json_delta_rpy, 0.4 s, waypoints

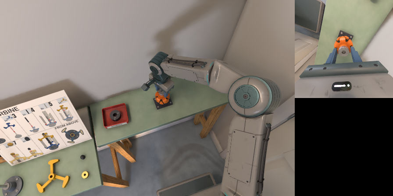R 626 2 114, 1 0 -100, 89 46 1, 44. Base. Camera 198 123 907, 47 -5 -88, -30 -95 -11

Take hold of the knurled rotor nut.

{"arm": {"position": {"x": 0.3, "y": -1.0, "z": -0.1}, "rotation": {"roll": -0.2, "pitch": -0.2, "yaw": 30.7}}}
